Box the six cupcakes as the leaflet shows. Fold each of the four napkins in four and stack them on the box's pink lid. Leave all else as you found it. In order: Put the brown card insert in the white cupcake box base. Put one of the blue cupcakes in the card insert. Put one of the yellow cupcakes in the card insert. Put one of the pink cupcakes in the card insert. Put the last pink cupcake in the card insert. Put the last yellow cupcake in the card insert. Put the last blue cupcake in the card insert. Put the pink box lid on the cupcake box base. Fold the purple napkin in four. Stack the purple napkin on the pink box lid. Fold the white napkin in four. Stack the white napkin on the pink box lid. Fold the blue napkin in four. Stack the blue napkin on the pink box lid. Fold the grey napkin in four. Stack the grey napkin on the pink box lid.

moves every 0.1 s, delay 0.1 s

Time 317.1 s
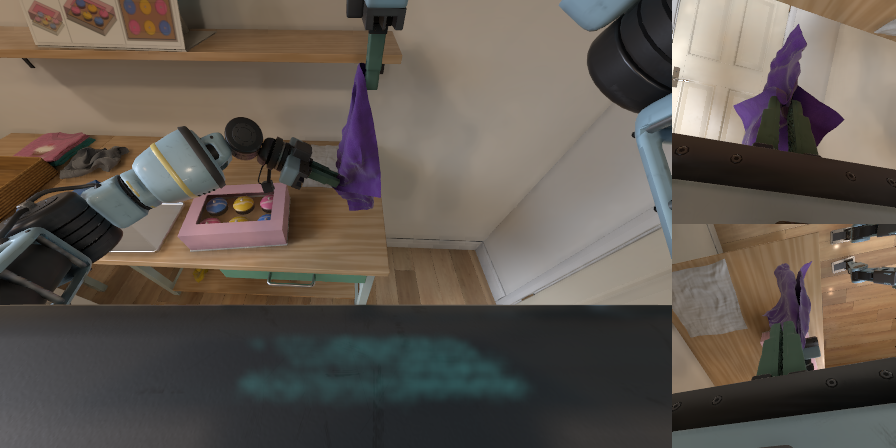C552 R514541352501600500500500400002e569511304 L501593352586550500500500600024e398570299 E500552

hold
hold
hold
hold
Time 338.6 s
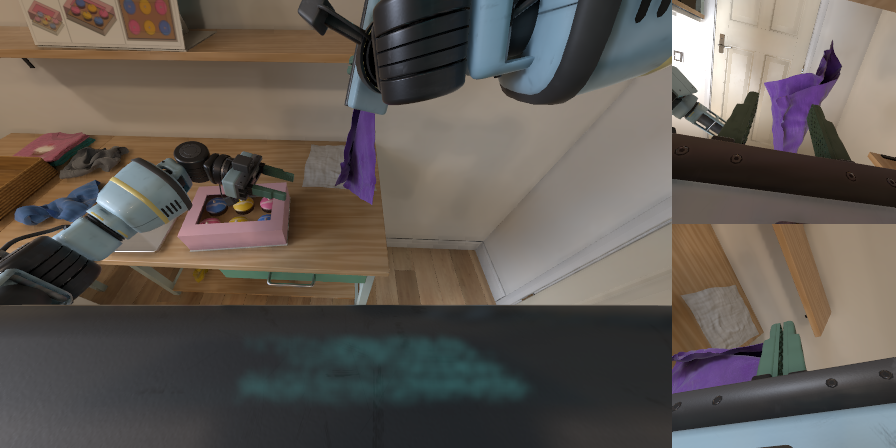C552 R507535357483535592519409537002e590498291 L473593347596521483517500599055e387581286 E500552

hold
hold
hold
hold
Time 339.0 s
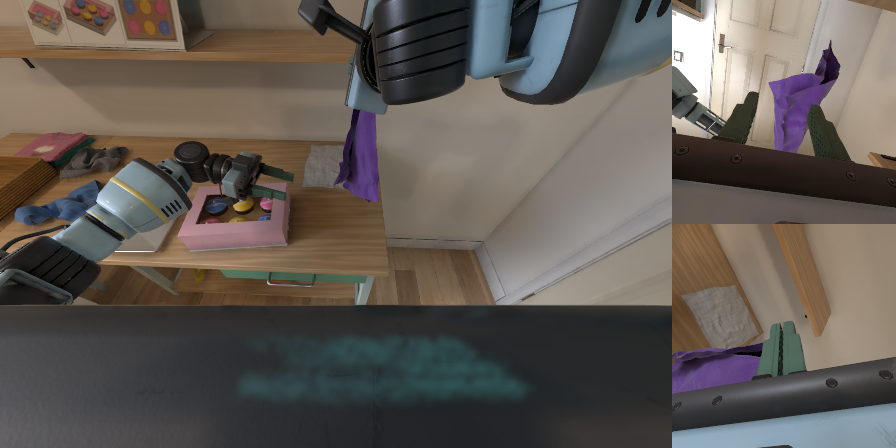C552 R507535357483535592519409537002e590498291 L473593347596521483517500599055e387581286 E500552

hold
hold
hold
hold
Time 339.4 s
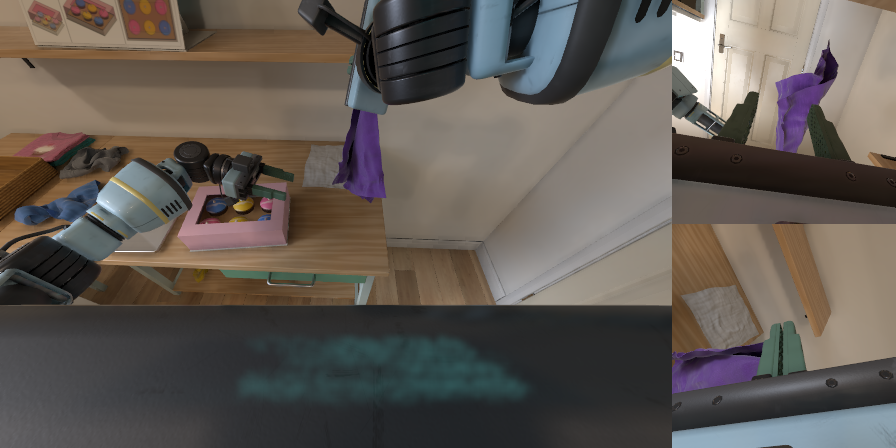C552 R507535357483535592519409537002e590498291 L473593347596521483517500599055e387581286 E500552

hold
hold
hold
hold
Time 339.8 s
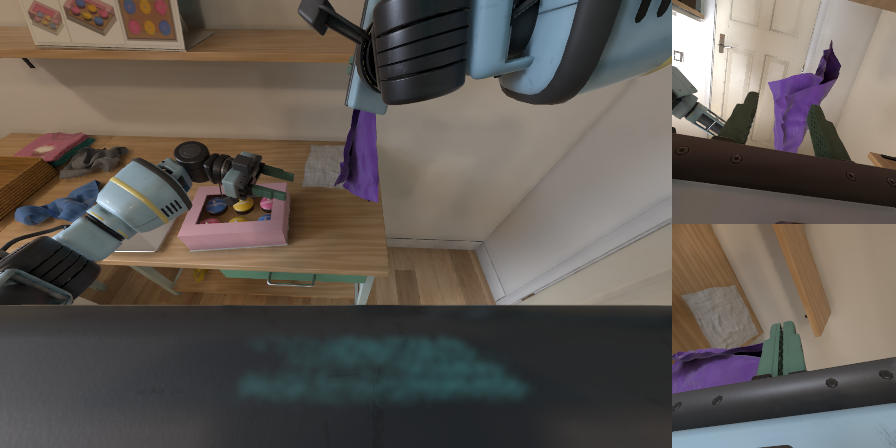C552 R507535357483535592519409537002e590498291 L473593347596521483517500599055e387581286 E500552

hold
Le499497502
Le497491503
L500499501e495487504
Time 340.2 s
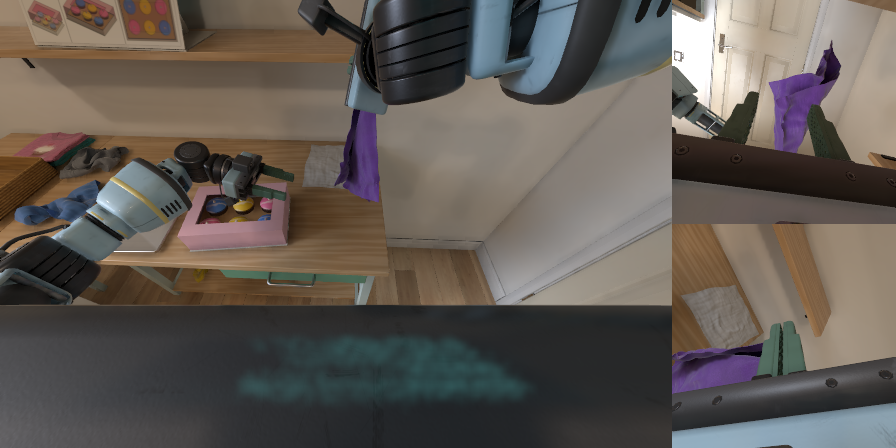C552 R507535357483535592519409537002e590498291 L473593347596521483517500599055e387579287 E500552

L500499501501500500500e495486504
Le496487504
L501499500500500500495
R500500501 L501499498500498500500
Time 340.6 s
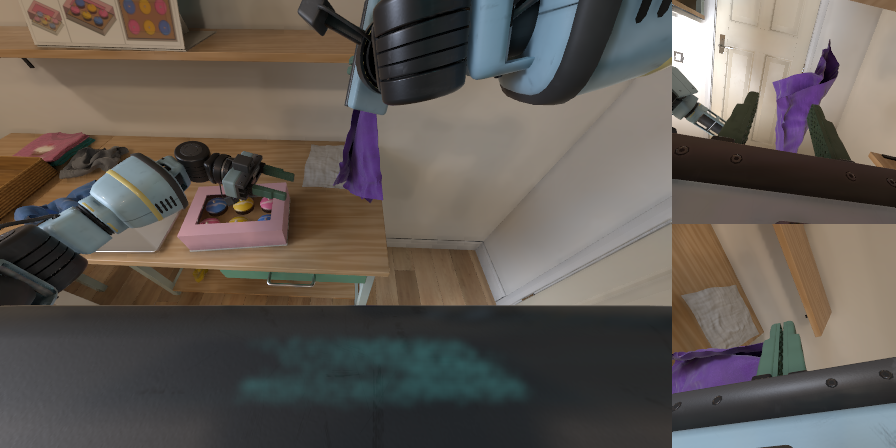C552 R507535357483534592519409537002e590498291 L473592347596521483517500599050e385574288 E500552

R499501502 L503500497500495500500
R498500502 L504498496500491500500
R498499503 L506497494500488500500
R498499504 L507497492500485500500
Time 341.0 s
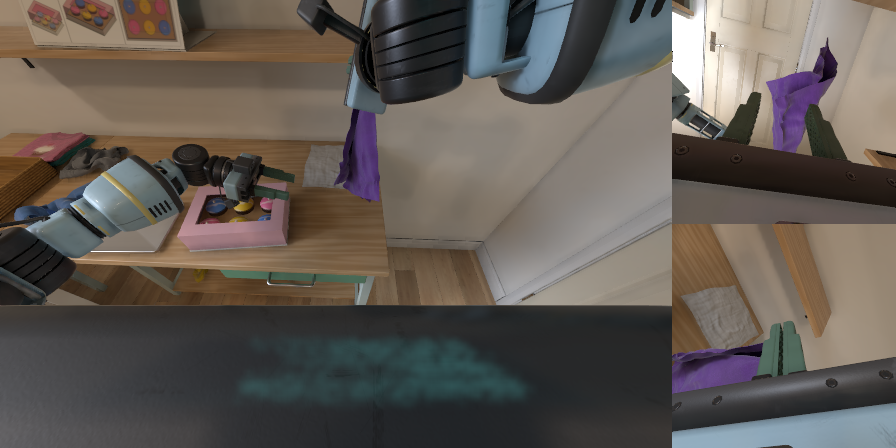C552 R507535358483535592519409537002e590498291 L475592345597521493507500600050e380575283 E500552

R497500505 L507498491500484500500
R497501505 L507497491500484500500e483493483
R497500505 L508497492500484500500e485490487
R498500505e496498500 L508497493500484500500e487488490
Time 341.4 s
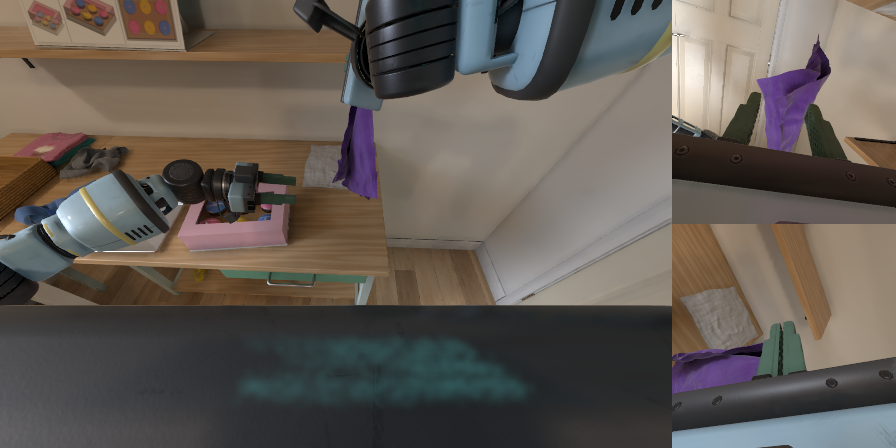C552 R506535360483535592519409537002e588498292 L478591341596521516483500599050e372572276 E500552

R498500505 L508498493500484500500e490484495
R497498504 L508496495500486500500
R498500504 L508498495500488500500
R498501504 L509497495500488499500
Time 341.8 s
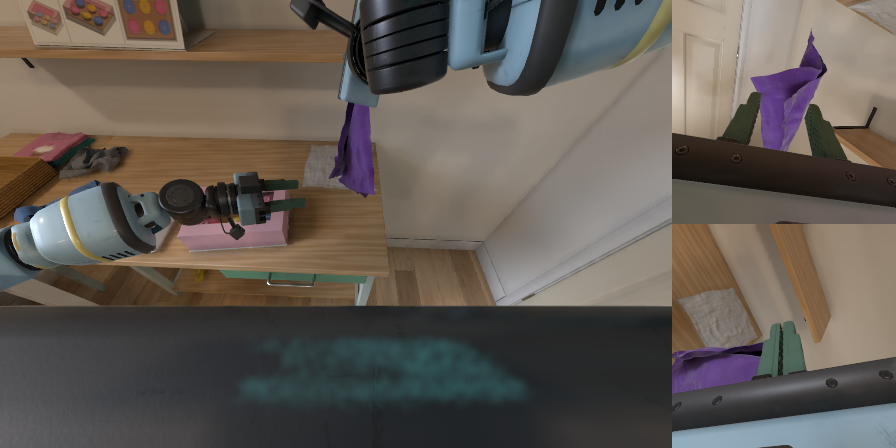C552 R505535362483535592519409537002e587498293 L481589338590521537462500592050e369563276 E500552

R498500504 L509496496501488499500
R498500503 L508498497501488500500
R497500504 L509500497500486500500e514476519
R497500505 L511499497500484500500
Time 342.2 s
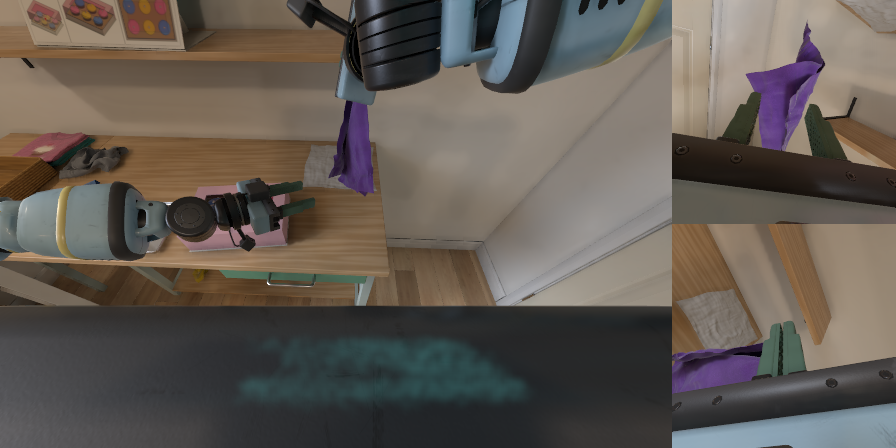C552 R504535363483535592519409537002e585498293 L485588336582519554445500584050e373548284 E500552

R497500505 L512499498500484500500
R497501505 L512500498500484500500
R497500505 L513498499501483499500
R496500505 L513498499501483499500e530513524
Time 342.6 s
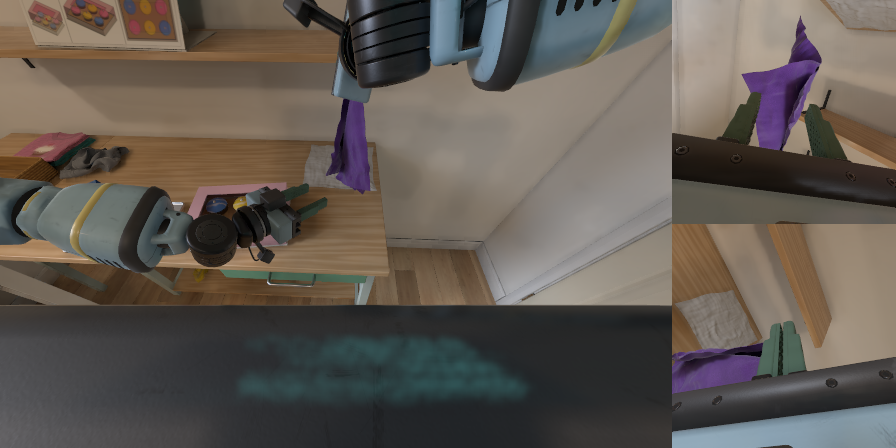C552 R502535366483535592519409537002e584499294 L490588335567519572427500568050e385547294 E500552

R497500504 L510499499500487499500e524514517
L505499500500492500500e516509510
R499499501 L504498500500495500500
R499500501 L509500496500496499500e508526502
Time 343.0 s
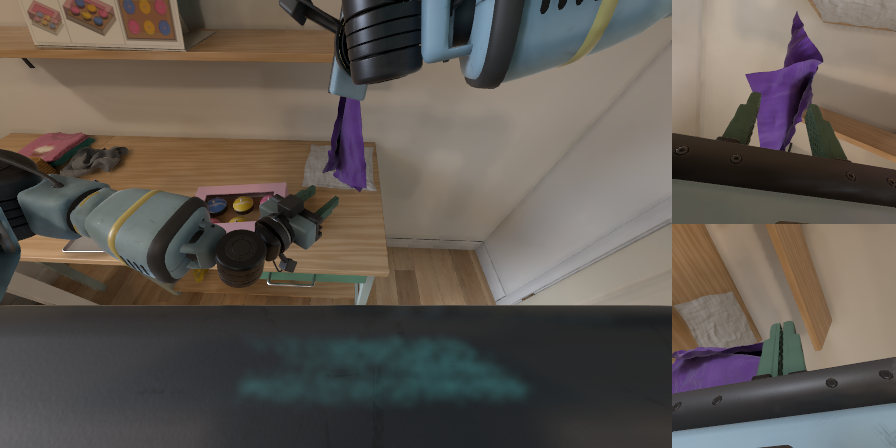C552 R501535367483535592519409537002e583499295 L493587335554519582416500555050e393551300 E500552

R499500501 L511499496501496499500e502555492
R499500502 L502501500501494499500e498570480
R498500503 L497501504500491500500e506559482
R497499503 L502499503500487500500e525538498
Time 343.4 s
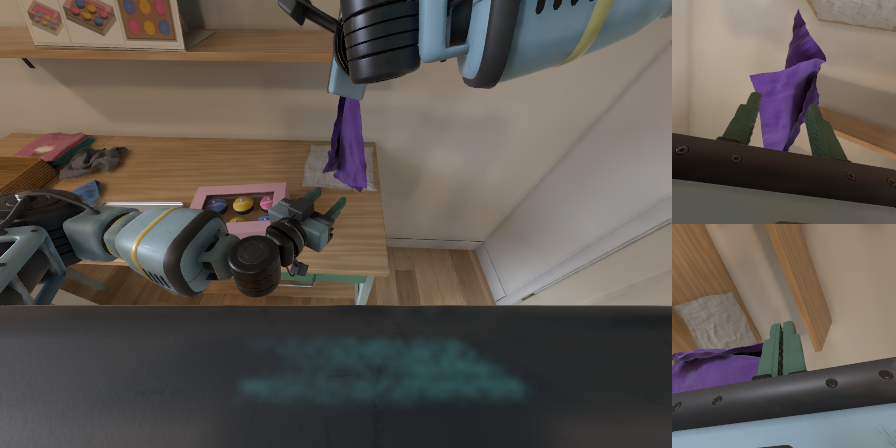C552 R501535368483535592519409537002e582499295 L496587334547518586412500548050e395576295 E500552

R497500504 L510499502501484500500
R498501505 L513500502501483500500e546522510
R497500505 L513499502500483499500e547525504
R496500505 L512499502500483499500e547527498
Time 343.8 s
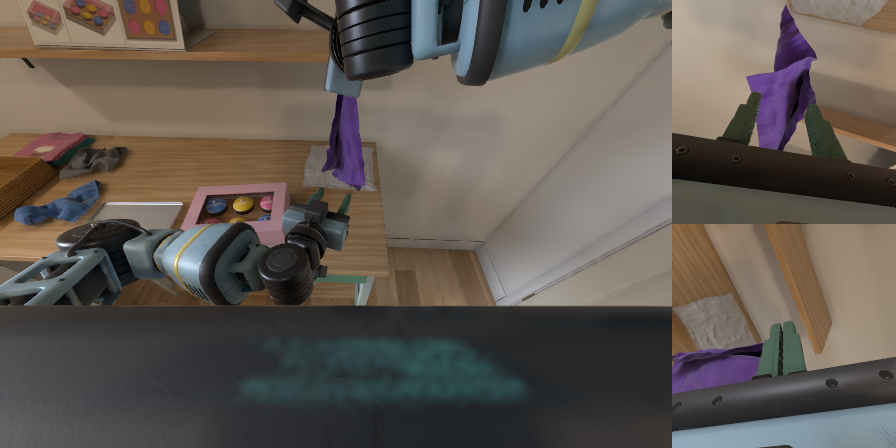C552 R499535370483534592519409537002e580500296 L501587335523517596403500523050e413586298 E500552

R496501505 L511501503500483500500e546526495
R496500505 L511501504500484500500e545523493
R497500505 L511501505499484500500e544520491
R497499505 L511500505499484500500e544516489
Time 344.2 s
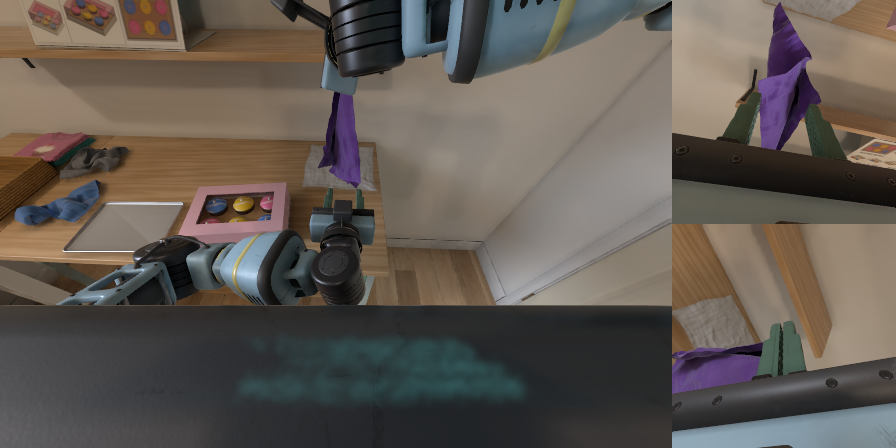C552 R498535372483535592519409538002e578500297 L505587337502517598400501502050e433597295 E500552

R496499504 L511500504500484501500e542512488
R497500504 L509501504500486501500e537510487
R498500503 L507500503500490500500e528508489
R498500502 L505500502500493500500e518506491
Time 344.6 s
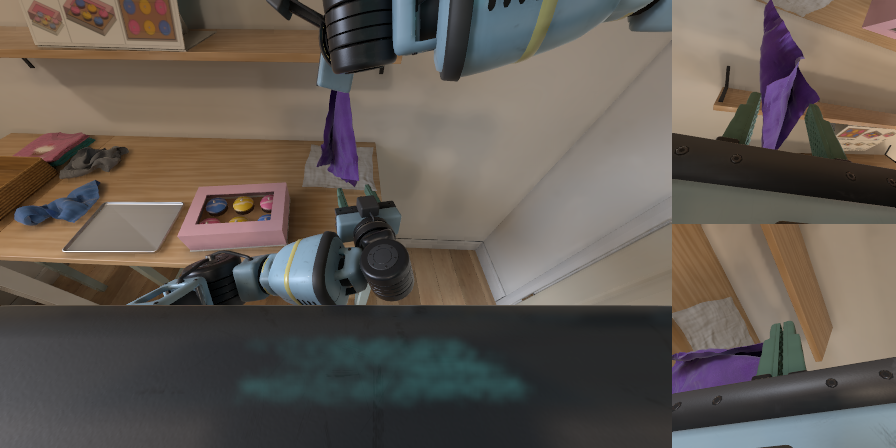C552 R497535374483535592519409537002e577501297 L510587339480518596402500479050e449601289 E500552

L502501501e510504494
hold
hold
L500500500500500500500
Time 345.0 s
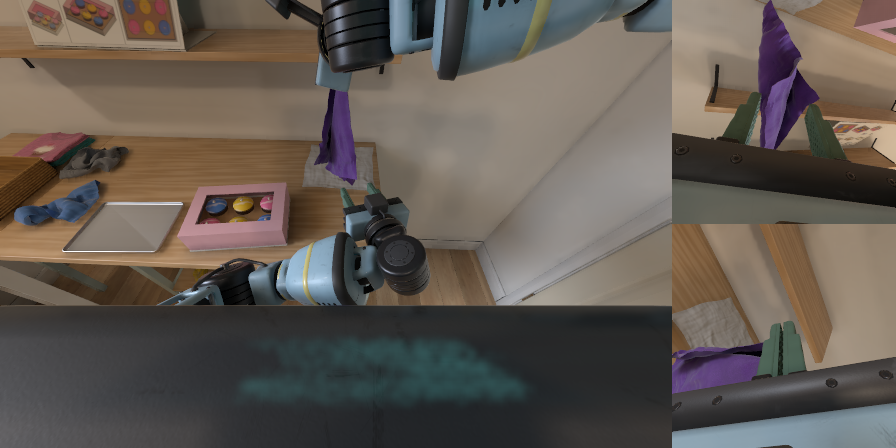C552 R496535374483535592519409537002e577501297 L511586340475517595403500475050e452602288 E500552

hold
hold
hold
L500500500500500500496
L500501503
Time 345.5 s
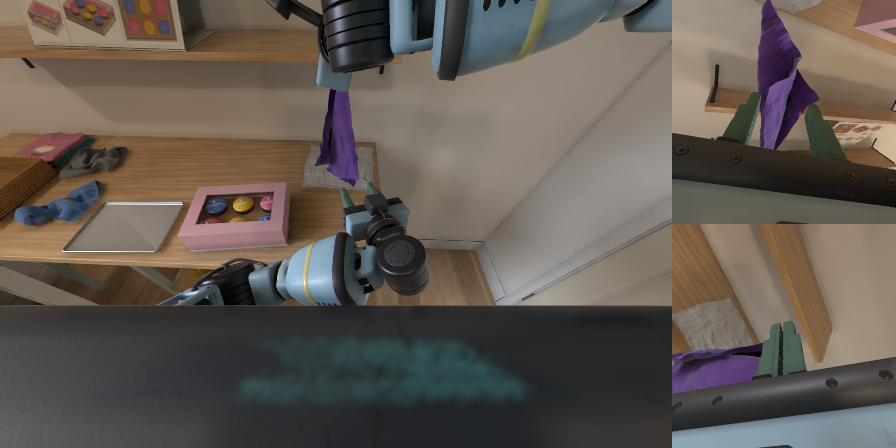C552 R496535374483535592519409537002e577501297 L511586339475518595403500475050e452602288 E500552

L500501506e501504496
L499501512e503507492
L499503517e504508491
L499503521e504506492
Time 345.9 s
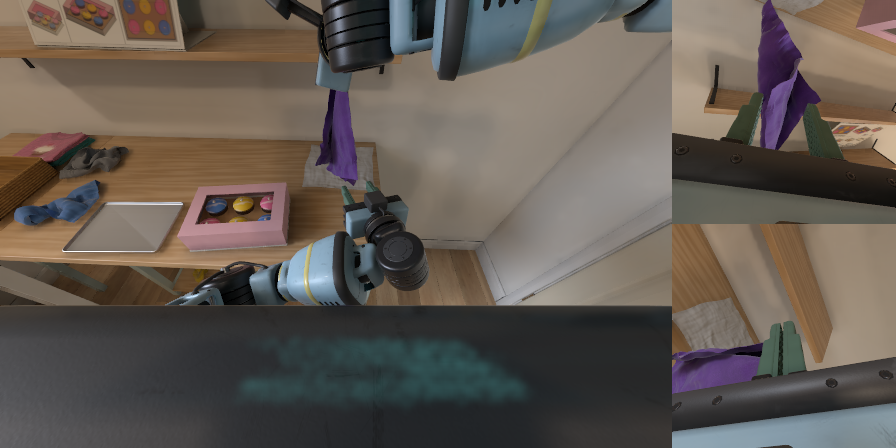C552 R496535374483534592519409537002e577501297 L511587345475517595403500474046e453604285 E500552

L499504523500500500500e505505493
L499502522e506504494
L500503519
L500501513
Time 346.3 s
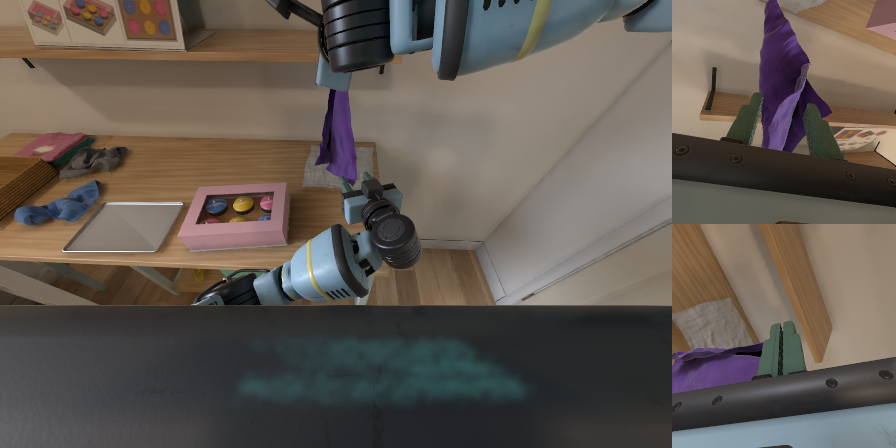C552 R496535374483535592519409537002e577501298 L510588353475518595403500474046e455606283 E500552

L499500508
hold
hold
hold
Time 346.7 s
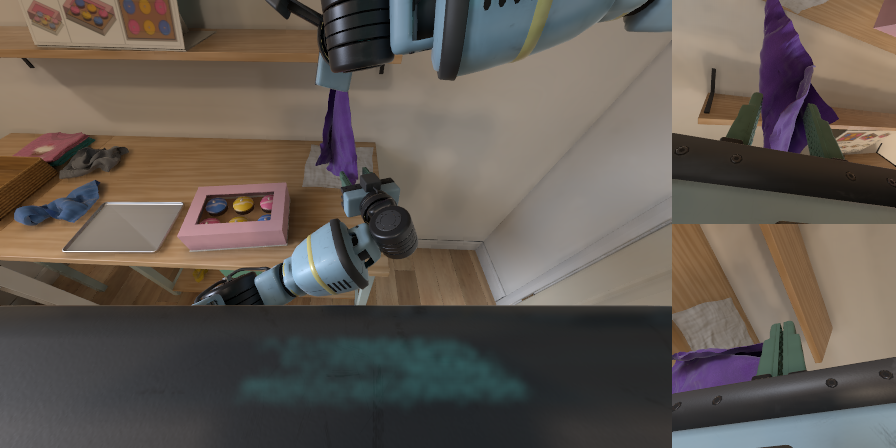C552 R496535374483534592519409537002e577501297 L510588356475517595403500474046e455605284 E500552

L500500500500500500476
hold
hold
hold
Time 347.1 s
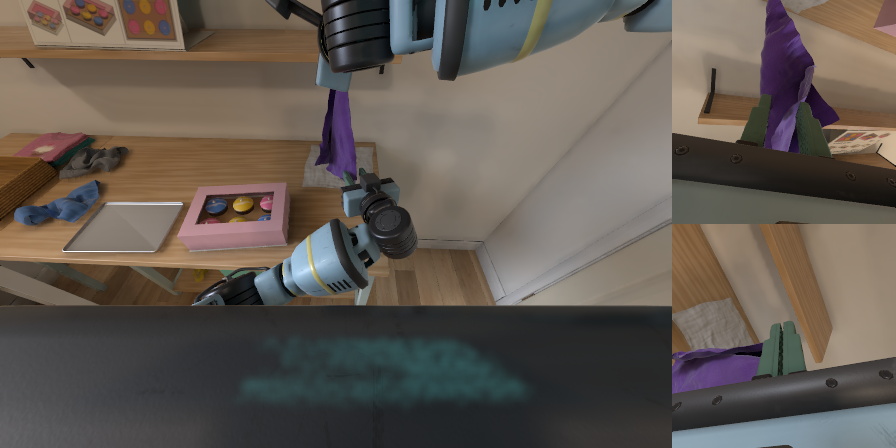C552 R496535374483535592519409537002e577501297 L510588356475517595403500474022e455605284 E500552

hold
hold
L500500500500500500478
hold
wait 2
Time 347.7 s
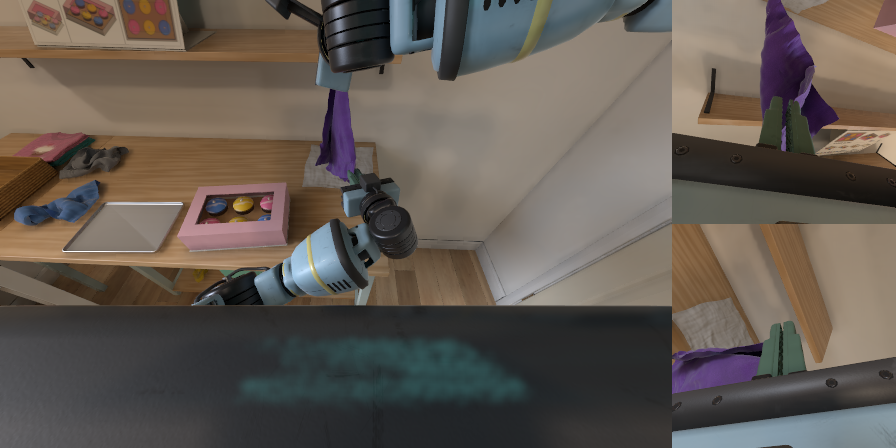C552 R496535374483535592519409537002e577501297 L510588356475517595403500474002e455605284 E500552

hold
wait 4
R501500500500501502500 L500500499500501500500
R501500500499502505500 L499499499501503500500
R502501500498503508500 L497498497502507500500
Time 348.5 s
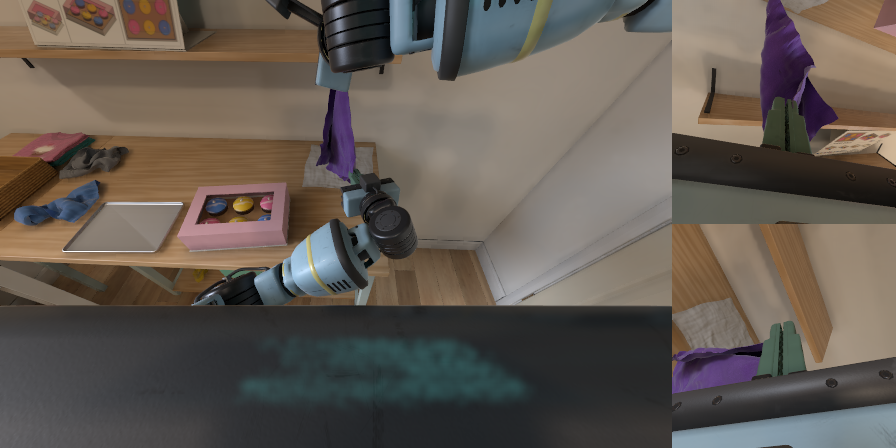C552 R496535374484534592522410537002e577501298 L510588356476517596403500476002e453606284 E500552

R503501499498504512500 L495496496503510500500
R504501499497505515500 L494496495504512500500
R504501499497506516500 L494496495504514499500
R504501498497507517500 L494495494504515499500
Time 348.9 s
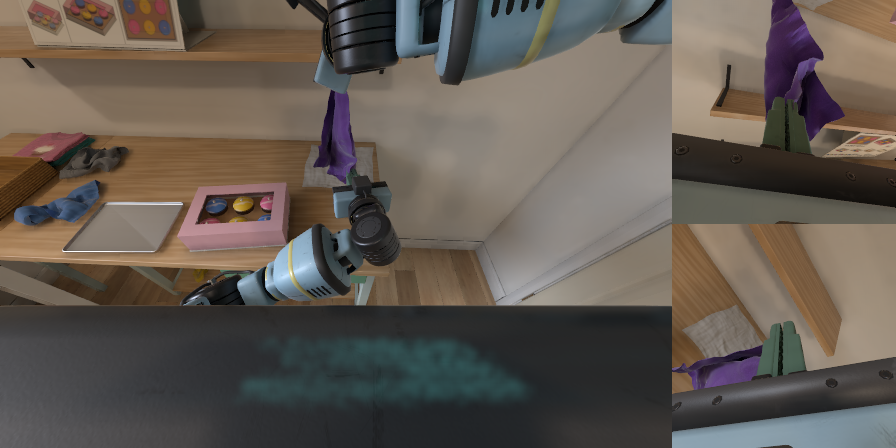C552 R498535374483535592541417538002e580504299 L508587354491513599400501491002e441609283 E500552

R505502499497507517500 L493494494504515500500
R505501499497506517500 L494495494504515500500
R504502499497506517500 L494495494504515500500
R504501499497506518500 L493495494504515500500
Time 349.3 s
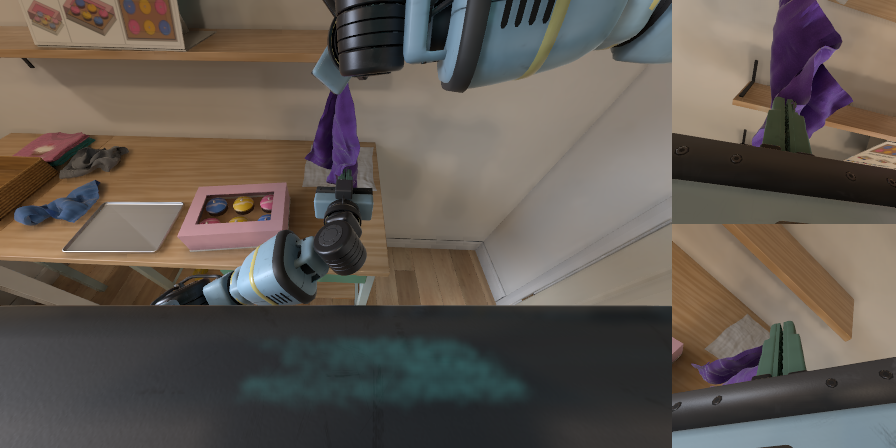C552 R500536373483534593567435536002e583509301 L505584350517507598401501517002e425609282 E500552

R504502499497507518500 L493494494504514499500
R505502499497507517500 L493494495504514499500
R505502499497506517500 L493495496504515500500
R505501499497506517500 L493495496503516500500
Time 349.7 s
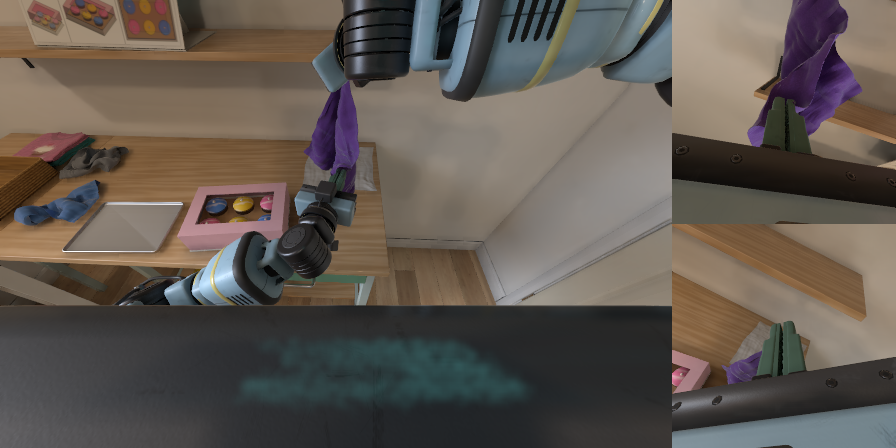C552 R502537372484534593583454531002e586514302 L502583348535502594406501535002e410605280 E500552

R504501498497506517500 L493495496501517500500
R505502498496506517500 L493494496500517500500e462474501
R506502499496507517500 L493494497500517500500e463467504
R507503498497507517500 L493494497500517501500e463459507
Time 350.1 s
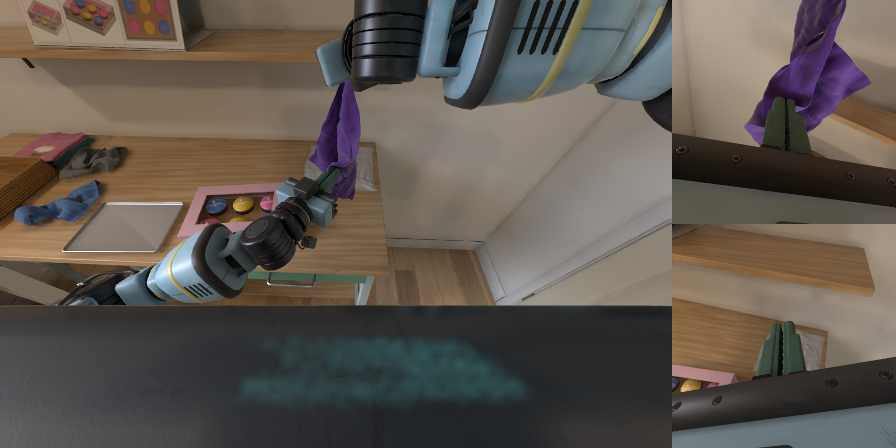C552 R504537372483534592595480525002e588518303 L499581347557501582418500557002e393594281 E500552

R507505498496506516500 L492495498500517501500e466455507
R508505497492507511500 L492495498500517500500e471459503
R510506496487508505500 L492494498500518501500e477466499
R510508495484508501500 L491495498500518501500e482473497
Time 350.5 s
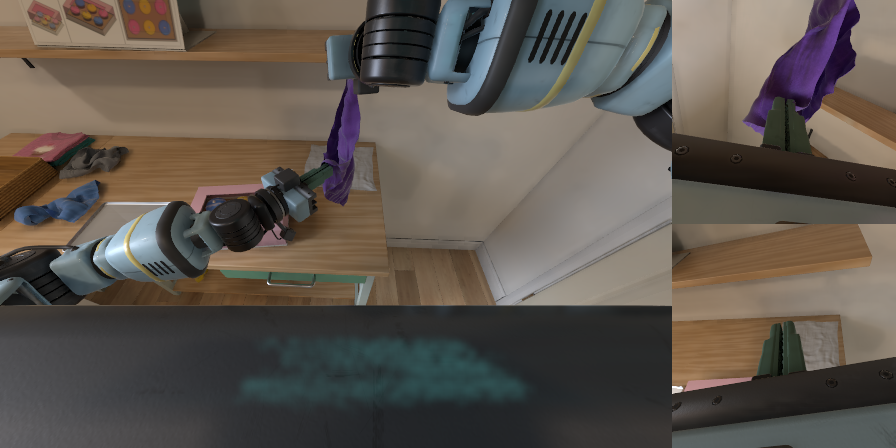C552 R507539371486540591599501515002e589521303 L495579346576501565435500576002e381577282 E500552

R510509495483508500500 L491495498500517501500e486479497
R511509494483508500500 L492495498499517501500
R512509493483508500500 L493494498499517500500
R512509493483508500500 L493493498500517500500e498497500
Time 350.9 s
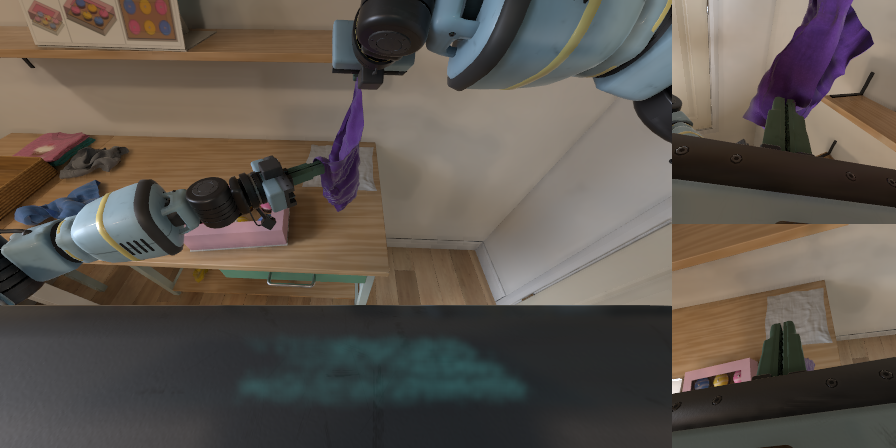C552 R512543368497562579600504502002e587519303 L492576345590503543457500590002e376570281 E500552

R512510493483508499500 L494494498500516502500e501499502
R512510493483508499500 L494496498499513508500e500484506
R511509492483508500500 L495496500498509513500e498468509
R510510492484510502500 L495497501497506516500e499463510
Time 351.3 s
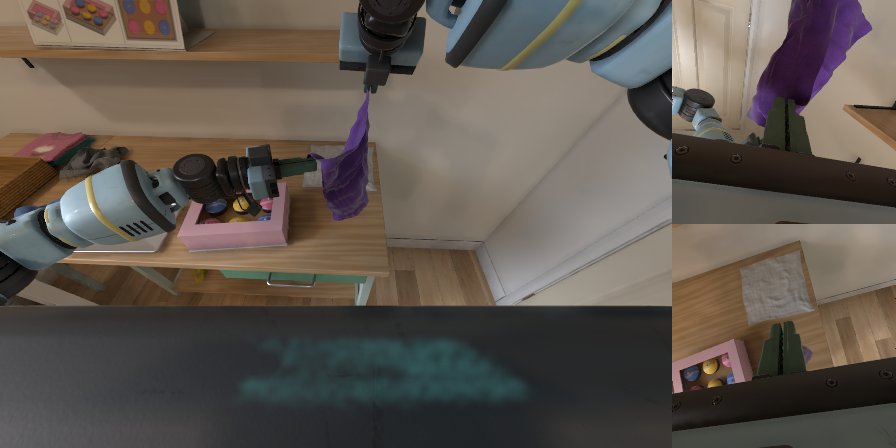C552 R517547365506580560599502488002e585518304 L489574344597510524476499597002e376563284 E500552

R510511493486512503500 L495498501497505517500e501467510
R509509493489513503500 L495497502498505517500e503470509
R509509493491515504500 L496497502498506517500
R508508493492516505500 L496496502498506516500
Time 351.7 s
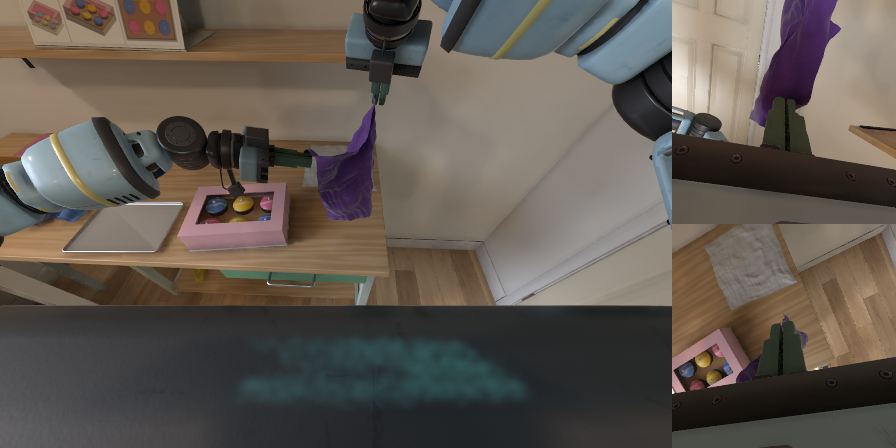C552 R521552361511590542595502470002e583519305 L486573345592535515485497599002e377550288 E500552

R508510493492517505500 L496497501497505516500
R507510493492516505500 L496496501497505516500
R507509493492516505500 L496496501498506516500
R507509493492516505500e502503500 L496498501498506516500
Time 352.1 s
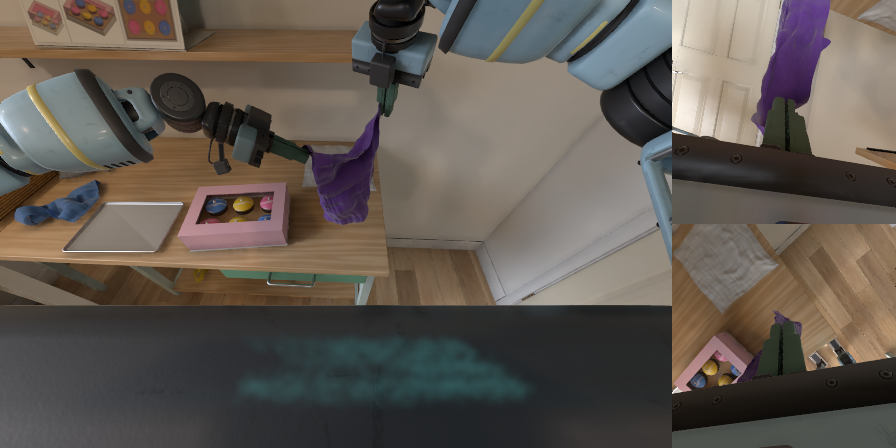C552 R525556358512595528585504447002e583522306 L484571346582557506493498600002e382539292 E500552

R506510492492516505500e503502500 L495498501498505517500
R505509492492516505500e503497499 L495498501499503517500
R505510493492516505500e504498499 L495499501499501517500
R505507494493517505500e504501499 L494498501500500517500
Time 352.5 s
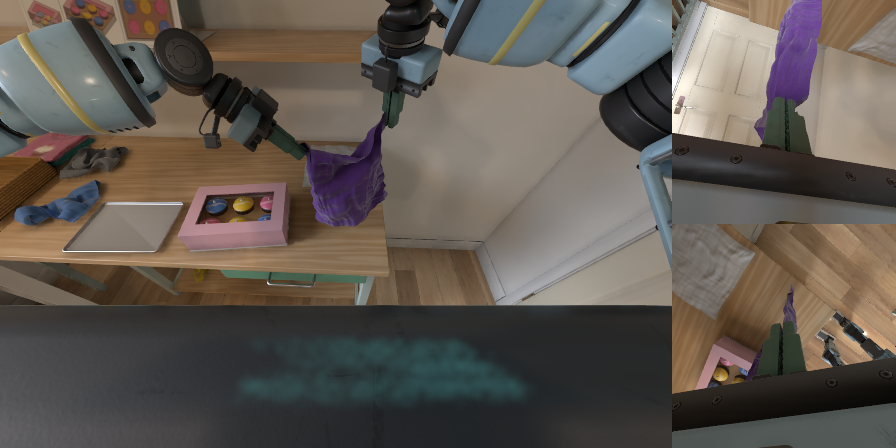C552 R527560355510599513568502427002e584522305 L482571346565576500500500600002e389530296 E500552

R505508493494517505500e505505500 L494498501500500517500
R504509493496517504500e507506499 L494499501500500517500
R503509495498518503500e507505499 L494501501500501518500
R503508495499519503500 L493500501500501518500
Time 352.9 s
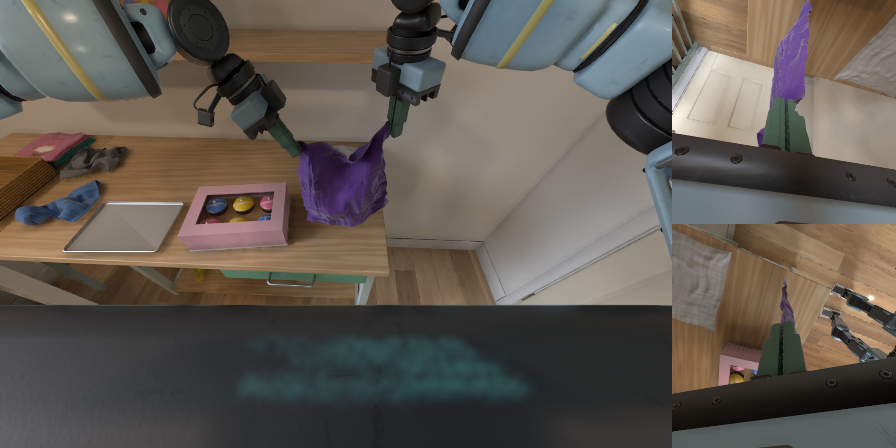C552 R529564352506600504547501412002e587524305 L479571347543590500499500600002e397520298 E500552

R503508495499519503500 L493500500500500517500
R503508495499518503500 L493499500500499517500e522481503
R503507495499518502500 L493498501500500517500e523482503
R503507495498516502500 L494499501500500515500e521487503
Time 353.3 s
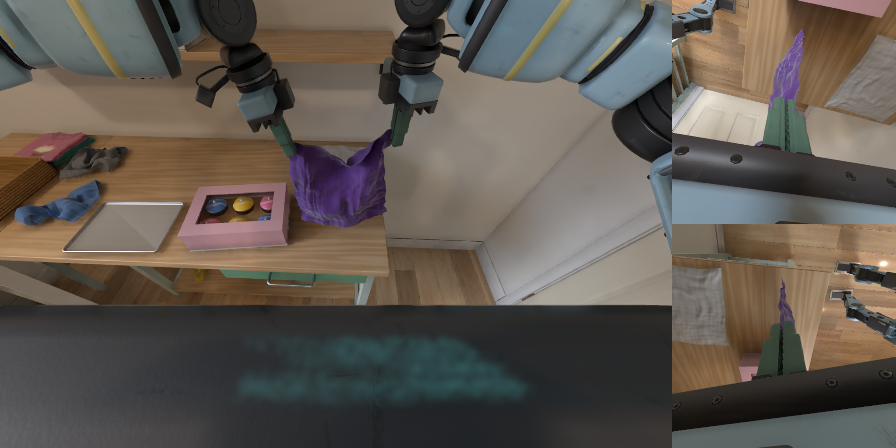C552 R530567350502600502520501402002e591526304 L475570348518598501499500600002e407513300 E500552

R501506496499514502500 L495500500499500513500e519491503
R500503498500510502500 L496499500500500509500
R501503498499506501500 L497500500500501506500
hold
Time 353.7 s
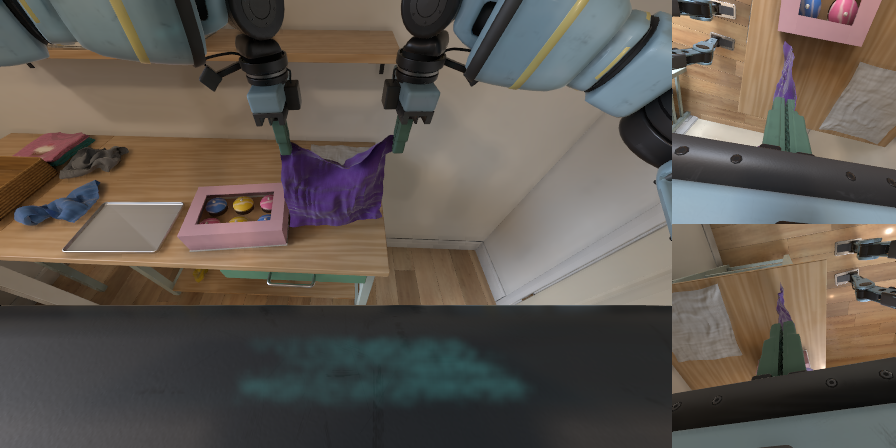C552 R531569348500600500501500400002e593527304 L473570348501600500499500600002e412510301 E500552

R500500500
hold
hold
hold
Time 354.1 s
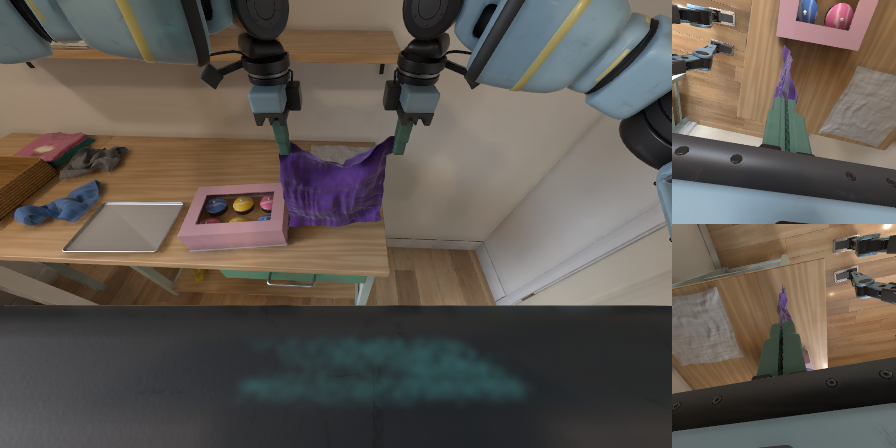C552 R531570348500600499500499400002e593527304 L473570348500600500500500600002e413510301 E500552

hold
hold
hold
hold
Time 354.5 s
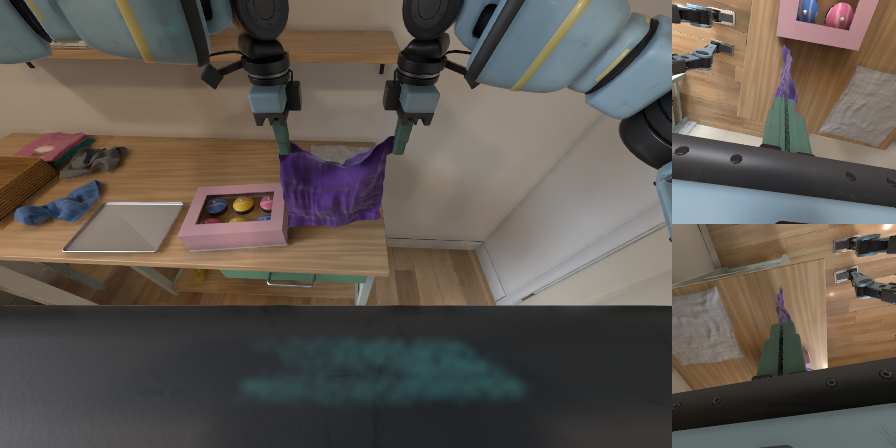C552 R531570348500600499500499400002e593527304 L473570348500600500500500600002e413510301 E500552

hold
hold
hold
hold
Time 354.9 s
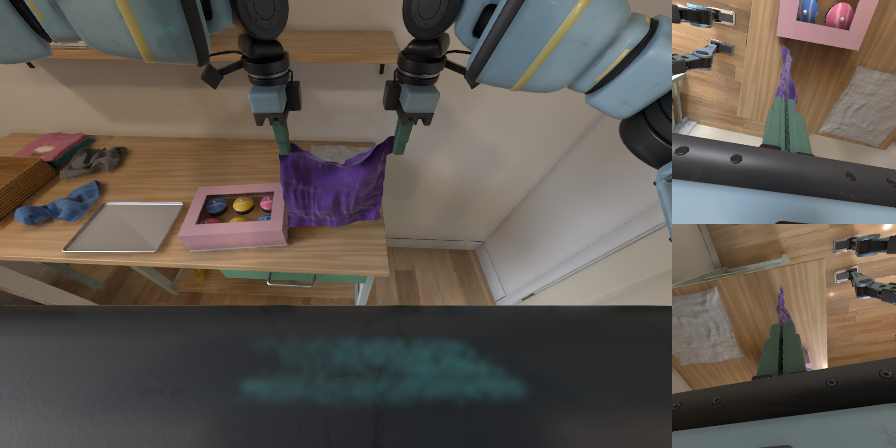C552 R531570348500600499500499400002e593527304 L473570348500600500500500600002e413510301 E500552

hold
hold
hold
hold
hold
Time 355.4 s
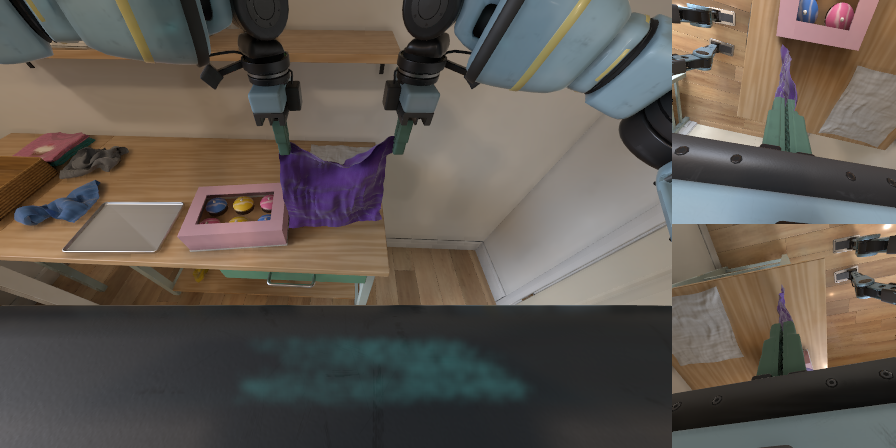C552 R531570348500600499500499400002e593527304 L473570348500600500500500600002e413510301 E500552

hold
hold
R500501498501500499500 L500500498
R501502496501500497500 L500501495
R502503491500500495500 L499501491
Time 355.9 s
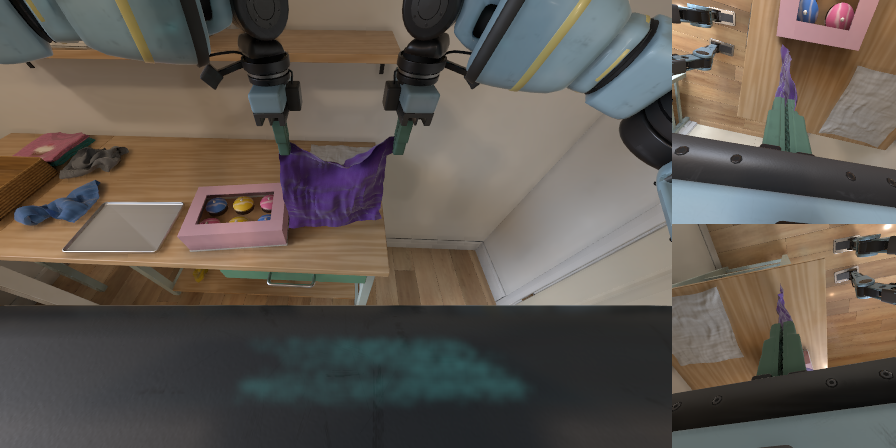C552 R531570348501600500500500400002e593527304 L473570347500600500500500600002e412510300 E500552

R502504487500500492500 L498502488
R503505485500500490500 L497503485
R504505483500500489500e495492500 L497503482
R504506482500501489500e495486498 L497503482
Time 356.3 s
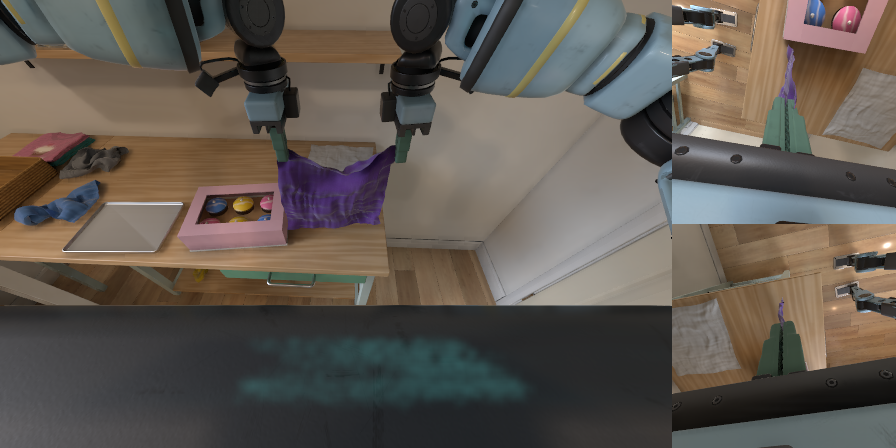C552 R532572342514599500500500400002e592525304 L472571342500600500500500600002e408509298 E500552

R504506481500501489500e492482498 L497503482
R503506482500500489500e490482498 L497504482
R503506482500500489500e490483498 L498505482
R502507480500500493500e495489497 L499507481e493496494
